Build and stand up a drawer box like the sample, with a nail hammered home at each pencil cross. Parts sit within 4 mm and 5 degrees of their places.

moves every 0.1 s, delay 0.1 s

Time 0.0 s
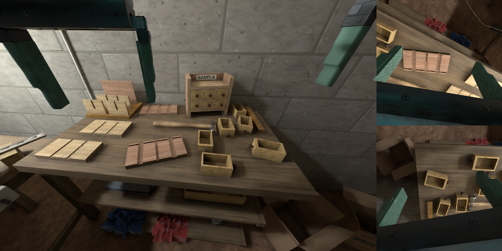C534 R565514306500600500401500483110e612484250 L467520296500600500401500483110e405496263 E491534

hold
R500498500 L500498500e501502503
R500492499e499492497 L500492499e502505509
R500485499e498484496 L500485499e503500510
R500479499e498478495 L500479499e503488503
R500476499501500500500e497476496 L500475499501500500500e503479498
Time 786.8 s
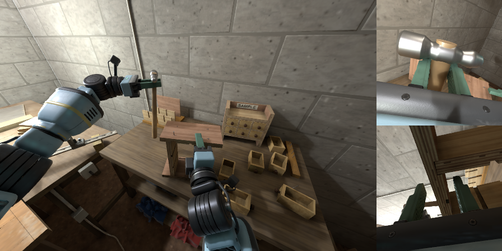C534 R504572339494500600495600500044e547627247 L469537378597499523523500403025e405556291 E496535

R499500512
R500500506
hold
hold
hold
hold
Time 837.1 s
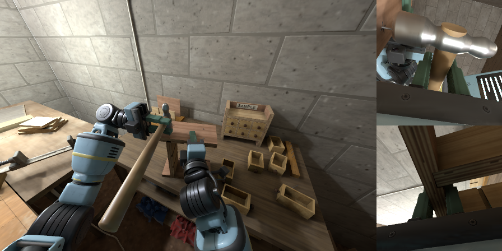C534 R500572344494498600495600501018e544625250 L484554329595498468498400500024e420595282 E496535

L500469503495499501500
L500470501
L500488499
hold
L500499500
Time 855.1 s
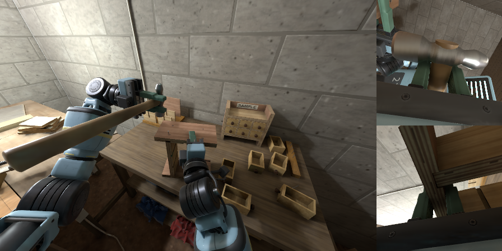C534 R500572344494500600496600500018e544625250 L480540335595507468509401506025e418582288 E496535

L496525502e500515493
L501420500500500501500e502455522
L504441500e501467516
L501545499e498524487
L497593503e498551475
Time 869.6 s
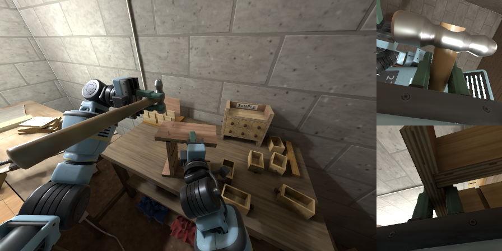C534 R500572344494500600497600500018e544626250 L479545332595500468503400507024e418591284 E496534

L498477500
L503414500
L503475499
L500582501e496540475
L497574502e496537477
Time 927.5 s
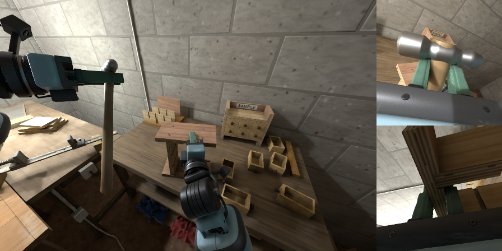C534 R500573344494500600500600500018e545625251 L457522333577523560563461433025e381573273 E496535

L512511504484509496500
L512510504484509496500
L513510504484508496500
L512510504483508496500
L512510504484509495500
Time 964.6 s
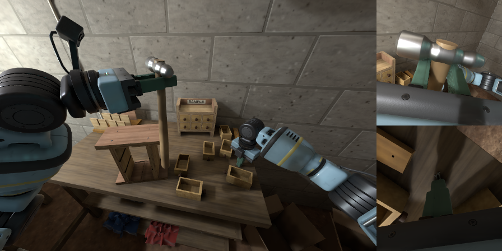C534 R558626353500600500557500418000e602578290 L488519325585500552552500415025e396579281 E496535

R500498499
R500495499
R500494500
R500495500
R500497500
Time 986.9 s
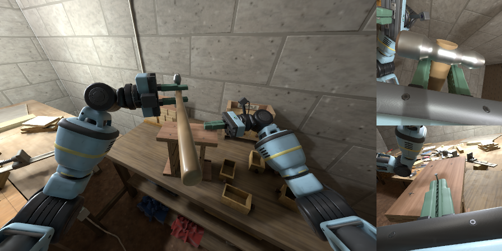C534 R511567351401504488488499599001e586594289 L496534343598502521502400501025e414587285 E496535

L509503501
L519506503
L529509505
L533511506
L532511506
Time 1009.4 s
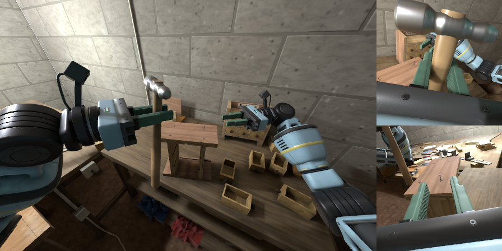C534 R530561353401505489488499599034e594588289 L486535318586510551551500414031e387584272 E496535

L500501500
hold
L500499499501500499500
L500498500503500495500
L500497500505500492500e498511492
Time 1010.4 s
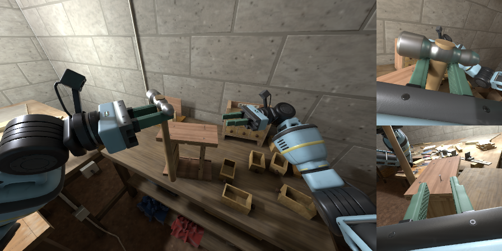C534 R530561353401505489488499599034e594588289 L486534318586500551551500414028e386587269 E496535

hold
hold
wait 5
L501500501
hold
hold
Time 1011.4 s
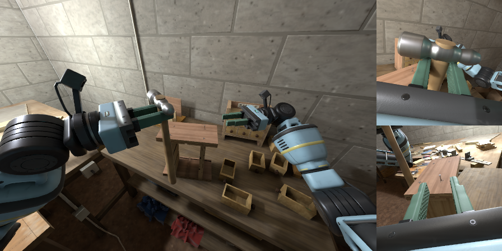C534 R530561353401505489488499599034e594588289 L486534318586501551551500414025e387587270 E496535

hold
L502499502497501498500
L505500504494501497500
L507500507490502496500
L509501509487503495500
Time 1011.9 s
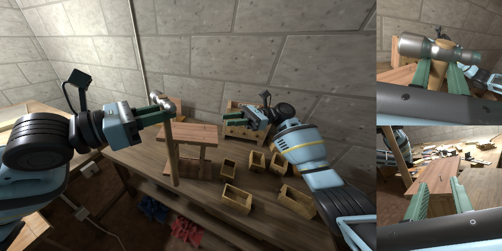C534 R530561353401505489488499599034e594588289 L488535320587502549549487414025e389587271 E496535

L510501509485503494500
L511501510485503493500
L511501511485503493500
L511501511484503493500
L511500510484503494500
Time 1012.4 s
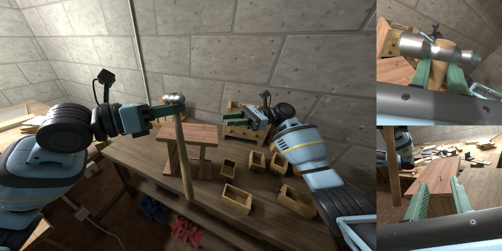C534 R530561353401505489488499599034e594588289 L493536325590504544541460418025e396588276 E496535

L511500510484503494500
L511500510484503493500e517503507
L511501511484503493500
L511501511484503493500
L511500510484503494500
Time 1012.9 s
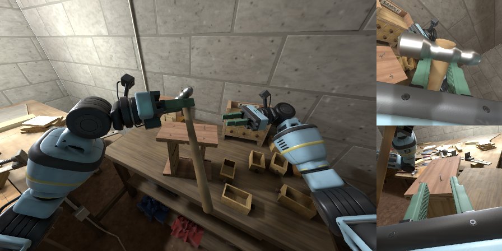C534 R530561353401505489488499599034e594588289 L500537331593505537530432433025e404588280 E496535

L510500510484502494500
L510500510484502493500
L511501510484503493500
L511500511485503493500
L511500511484503493500
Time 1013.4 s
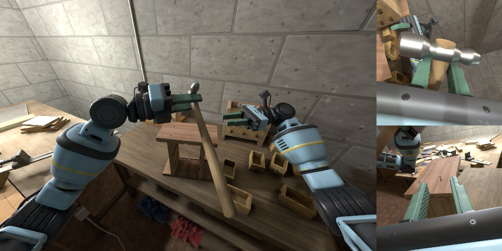C534 R530561353401505489488499599034e594588289 L506538337595504531518412456025e412588283 E496535

L510500510484503494500
L511500510484503494500
L511499511484503493500
L511500511484503493500
L510500510484503493500
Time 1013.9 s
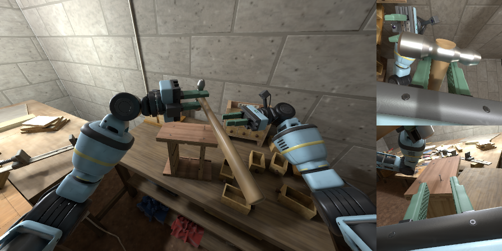C534 R530561353401505489488499599034e594588289 L511538343597500524504401484025e420588286 E496535

L510500510484503493500
L509501510486502494500
L508507508489502496500
L506513505492502497500
L503517503495501498500
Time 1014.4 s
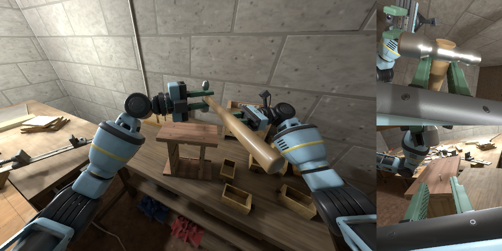C534 R530561353401505489488499599034e594588289 L516541348598496520495400508025e427589286 E496535

L500515501
L499508500
hold
L500499500
hold
L500494499
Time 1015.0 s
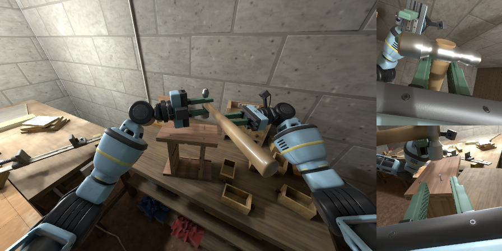C534 R530561353401505489488499599034e594588289 L516546348598496520494401509025e427591285 E496535

L501465496498500505500
L501449493497501509500
L500508495498500507500
L500593501
L500574503
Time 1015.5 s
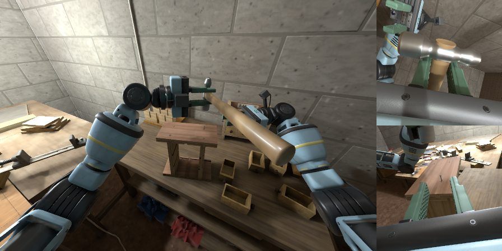C534 R530561353401505489488499599034e594589289 L516552347598506520504401512025e424591285 E496534

L500467499
L501413499
L501474498
L500578501500500500500e495546474
L498574503
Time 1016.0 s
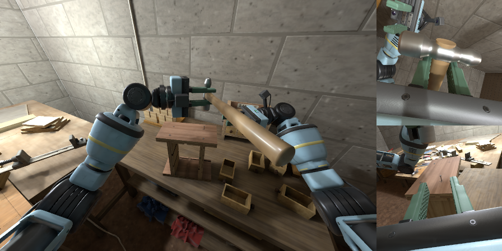C534 R530561353401504489488499599034e594589289 L516552347598506520504401512025e424591285 E496534

L499466500
L501413499
L502475497
L500579500
L498573503
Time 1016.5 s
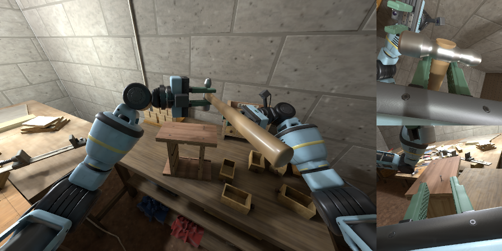C534 R530561353401504489488499599034e594588289 L516552347598506520504401512025e424591285 E496534

L499468500
L502413499e500442531
L502474497e498483508
L500580501e496548472
L498574503
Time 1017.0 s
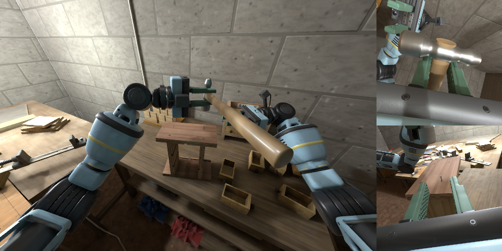C534 R530561353401504489488499599034e594589289 L516552347598506520504401512025e424591285 E496534

L499467500
L501413499
L501473497
L500580501
L498574503
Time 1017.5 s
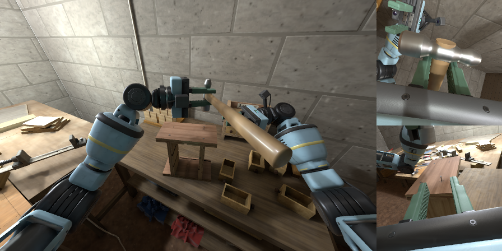C534 R530561353401504489488499599034e594589289 L516552347598506520504401512025e425591285 E496534

L499467500
L501412498e499442531
L501473497e497483509
L500581501e496548473
L499575503
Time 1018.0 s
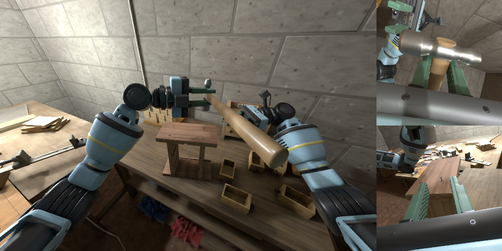C534 R530561353401505489488499599034e594589289 L516552347598506520504401512025e424591285 E496534

L499467500
L501413499
L501475497
L500579500
L498579503
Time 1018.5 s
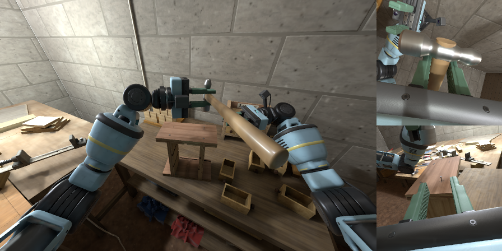C534 R530561353401504489488499599034e594589289 L516552347598506520504401512025e424591285 E496534

L499494500
L502464500
L502470499
hold
hold
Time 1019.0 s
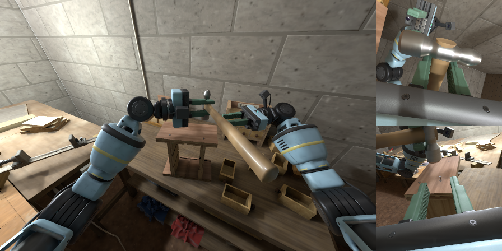C534 R530561353401505489488499599034e594588289 L516547347598506520504401512025e425589286 E496535

L499493500500500500500
L499465499499501504500
L499449497499501508500
L500508498e493494502
L500591502e491551473
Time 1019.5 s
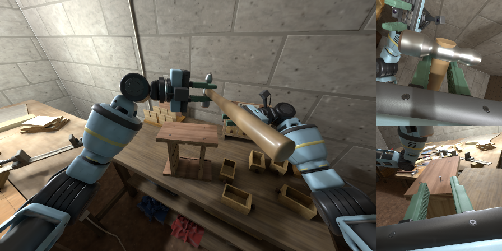C534 R530561353401504489488499599034e594588289 L516538346597514519512401512025e423579291 E496535

L499575502
L499466499
L501413498
L501474497500500501500
L500580501
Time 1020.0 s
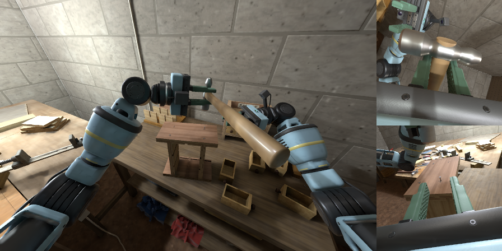C534 R530561354401504489488499599034e593588289 L516539346597514519512402512025e423580291 E496535

L498573503
L499467500
L501413499
L502472497e499482509
L500579501e493547475
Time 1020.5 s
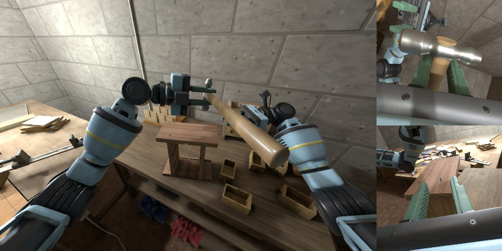C534 R530561354401504489488499599034e593588289 L516546346597515519513402513025e423579291 E496534

L498574503
L499468500
L501413498
L501473497
L500580501
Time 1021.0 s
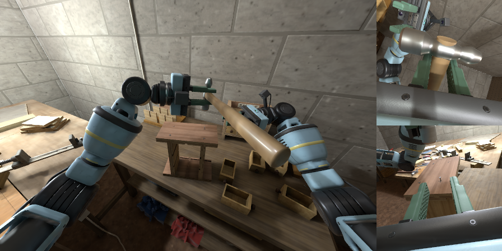C534 R530561354401504489488499599034e593588289 L516539346597515519512402512025e423580291 E496535

L499574503
L499467500
L501412498e501441529
L501473497
L500580500
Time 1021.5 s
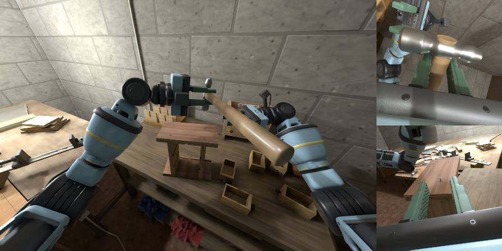C534 R530561354401504489488499599034e593588289 L516539346597513519511401512025e423580291 E496535

L498574503
L499468500
L501412498498501502500
L501474497
L500580501e494546476
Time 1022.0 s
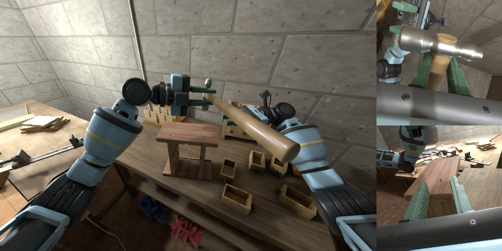C534 R530561354401504489488499599034e593588289 L516539346597513518511401512025e424580291 E496535

L499575503
L499467500
L501414498
L501474497
L500580501500499500500
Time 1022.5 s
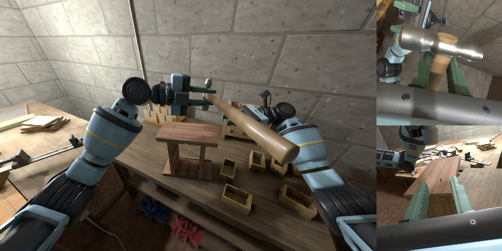C534 R530561353401504489488499599034e593588289 L516540346597515518513402513025e423580291 E496535

L498578503
L499493500
L501465500
L501471498e498480510
L500492499
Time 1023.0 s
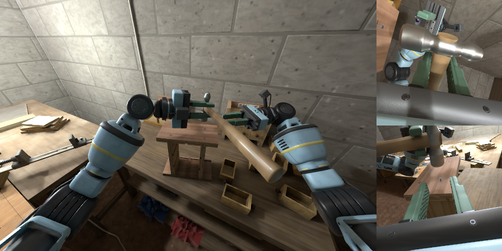C534 R530561353401504489488499599034e594588289 L516549346597514519512402513025e423585287 E496535

hold
hold
hold
L500464497499500499500
L499444494499500498500
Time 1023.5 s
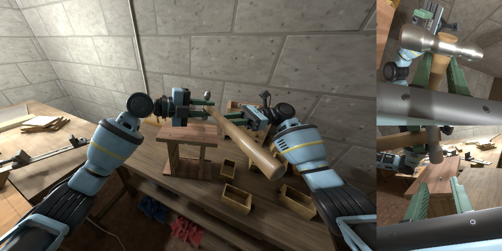C534 R530561353401505489488499599034e594588288 L516543346597514519511402514025e423582289 E496535

L500504495
L500592501
L499575503
L499467500
L501412498
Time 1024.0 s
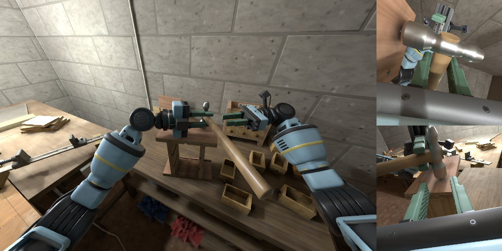C534 R530561353401505489488499599034e594588288 L516551345597512519509401514025e424588286 E496535

L502474497e499483509
L500581501e493546475
L498574503
L499467500
L501413499
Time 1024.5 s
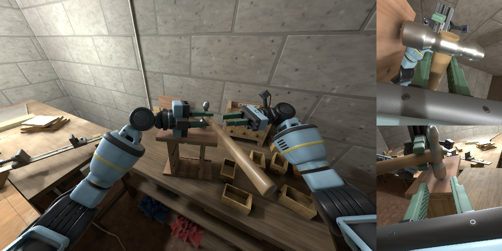C534 R530561353401505489488499599034e594588288 L516551345597512519510402514025e423588286 E496535

L502475497
L500579501
L498573503
L499467500
L501412497
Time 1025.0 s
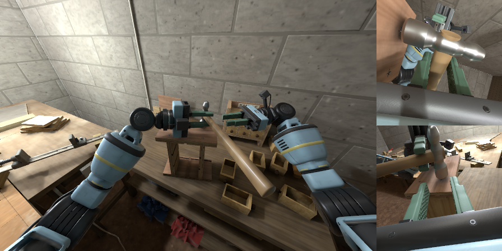C534 R530561353401505489488499599034e594588288 L516551345598512519509401514024e424588285 E496535

L501474497e498483508
L500580501e493545474
L498574503
L499467500
L501412498
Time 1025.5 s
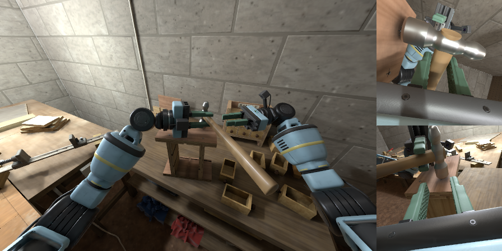C534 R530561353401505489489499599034e594588288 L516551345597512519510401514024e423588286 E496535

L502474497
L500580501
L498574503
L499467500
L501413498e502443530
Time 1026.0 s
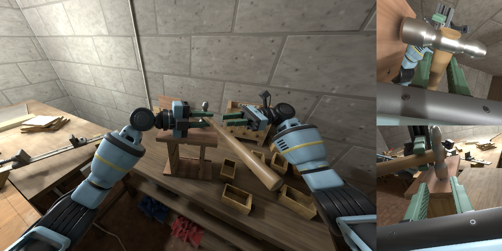C534 R530561353401505489488499599034e594588288 L516552345597512519510402515024e424589285 E496535

L502473497e498483509
L500579501e495547474
L498573503
L499466499
L501413497
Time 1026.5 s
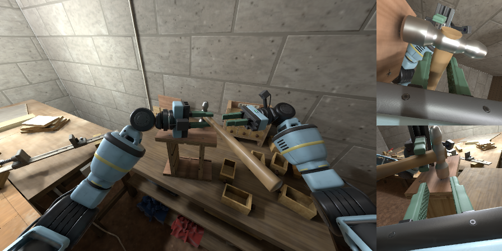C534 R530561353401505489488499599034e594588288 L516552345597512519510401514024e423588285 E496535

L501475497
L500581501
L498579503
L499493500
L501464500
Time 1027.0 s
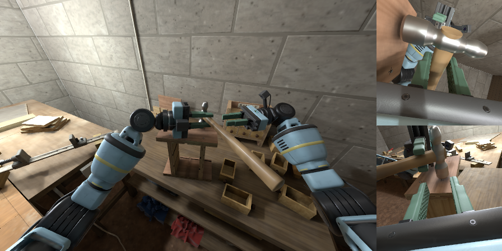C534 R530561353401505489488499599034e594588289 L516556345598512519510401513024e424591284 E496535

L502472499
L500494499
hold
hold
hold
